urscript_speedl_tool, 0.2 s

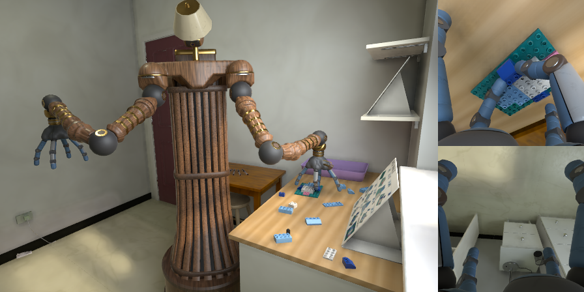R -801 280 1189, 0 100 0, 26 0 -97, 195, tips 0 -110 179, 109 0 179, 0 109 179, -109 0 179. L 548 523 1340, 0 100 0, -51 0 -86, 25, tips 0 22 177, 116 0 177, 0 -23 177, -116 0 177. Base. Camera 566, -1 20 98, 100 4 0

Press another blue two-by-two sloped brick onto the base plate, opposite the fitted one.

speedl(in_tool([0.000, 0.000, 0.000, 0.00, 0.00, 0.00]), a=5) # right
rq_move(0) # right
set_thumb([0.000, 0.000, 0.000]) # right
set_index([0.000, 0.000, 0.000]) # right
set_middle([0.000, 0.000, 0.000]) # right
set_ring([0.000, 0.000, 0.000]) # right
speedl(in_tool([-0.006, -0.003, 0.030, 0.00, 0.00, 0.00]), a=5) # left
rq_move(242) # left
set_thumb([0.000, 0.000, 0.000]) # left
set_index([0.000, 0.000, 0.000]) # left
set_middle([0.000, 0.000, 0.000]) # left
set_ring([0.000, 0.000, 0.000]) # left
set_base([0.000, 0.000, 0.00])
